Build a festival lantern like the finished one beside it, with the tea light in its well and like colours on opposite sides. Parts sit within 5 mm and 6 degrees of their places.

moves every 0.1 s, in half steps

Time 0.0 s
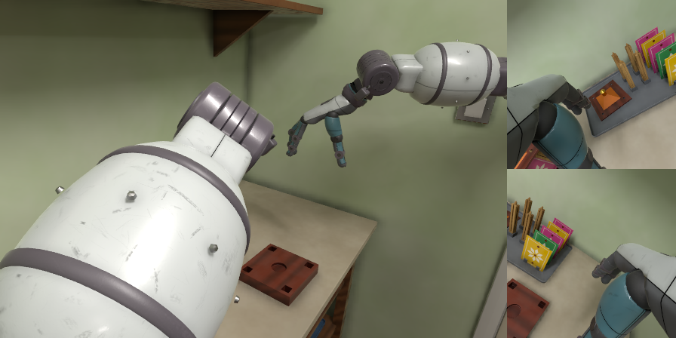C521 R543576469500600501415500553119t521486652i530630654m506630655e680524447 L470584362500600499585499447119t522514652i530370654m506370654e467568242

hold
Li499500500m500502500
Li497500500m500524498
Li495500500m500553482
Li494500499m502565454
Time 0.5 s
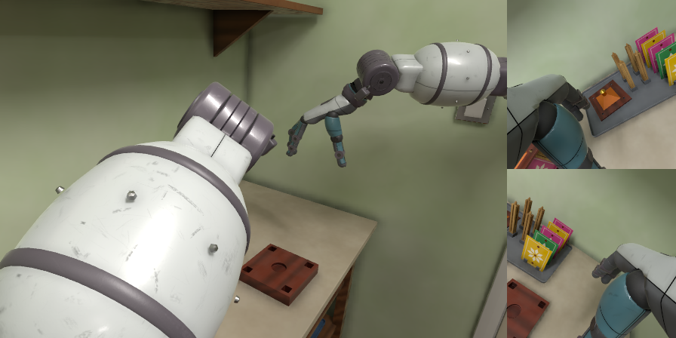C521 R543576469500600500415500553119t521486652i530630654m506630655e680524447 L470584362500600499585499447109t522514652i527370653m506399650e467568242

Li495500499m503546449
Li497498499m502519465
hold
Lm500502492
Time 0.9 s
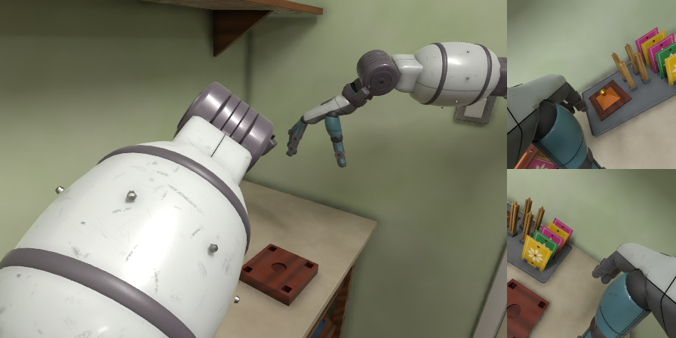C521 R543576468500600500415500553119t521486652i530630654m506630655e680524447 L470584362500600499585499447085t522514652i522372653m508445599e467568242

Li500501500m500501494
R504486499500496500500 L497500513t500497501i500505501
R509466496500492500500 L490500533t500493501i500508501
R519438492500486500500 L486500560t500490501i500509501
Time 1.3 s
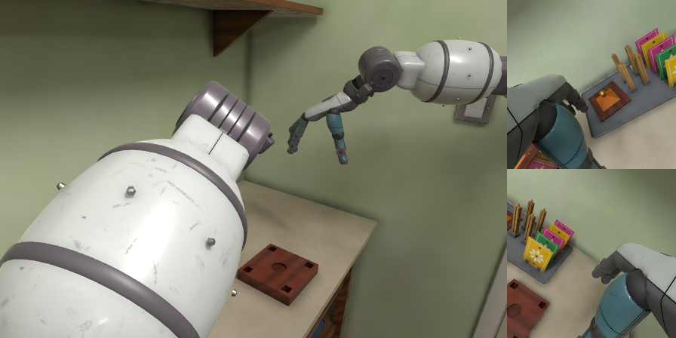C521 R543573468500600501414500551119t521486652i530630654m506630655e681524447 L469584365500600499585499447079t522510653i522377654m508446593e467568244

R525416491500480500500 L481500584t500490500i500509500
R529400490500476500500 L477502597t499490500i499509500
R530396488498474500500 L474502601t499490500i499510500e501490592
R530396486498474500500 L472502602500498502500t500489500i500510500e505488593
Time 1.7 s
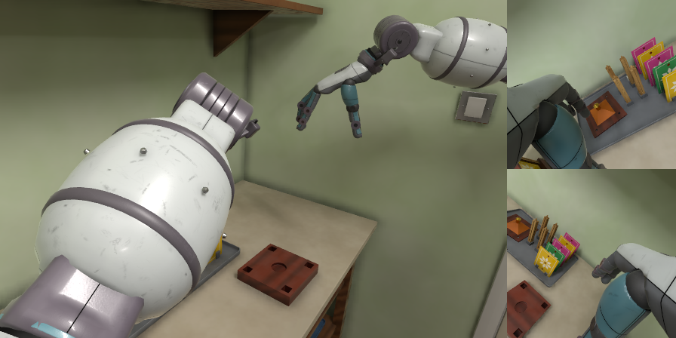C521 R549554466500600501407499536119t521486652i530630654m506630655e685525445 L464584384501600499585499447059t521497653i521389654m508446593e466567262

R530396488500474498500 L472498602t500489500i500511500e508490590
R530392488500474498500 L472496604t500489500i500511500e513490591
R530396486500474498500 L474502603t500489500i500511500e516490587
R528396486498474500500 L474502603t501490500i501510500
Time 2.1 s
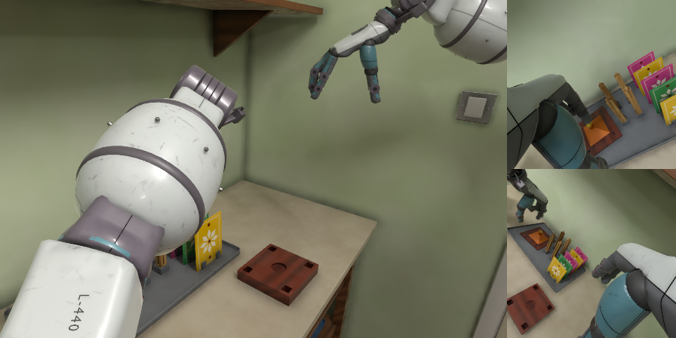C521 R556532463500600501402500518119t521486652i530630654m506630655e684521443 L458584405501600498585498447038t521483653i521403654m508446593e469565282

R528398488498474500500 L472500604t500491500i500505500
R527408490500476500500 L472498602503498504500t500492500i500504500
R523422491500480498500 L474500599t500498500i500503500
R517440492498486498500 L477500588t500498500e533492581
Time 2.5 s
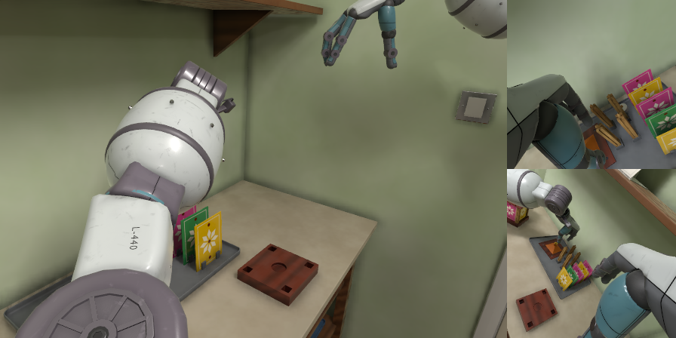C521 R561513461500600501400500501119t521486652i530630654m506630655e681516441 L453584426501600499585499448026t521474653i522410654m508446593e475563302

R509458496500490498500 L481500575t501496499i501505499m500500499e532488565
R505478497 L483500557t500499500i500501500m500499500
R502490498500498500500 L488496541t500498500i500502500
L494502522t500493499i500507499m500500498
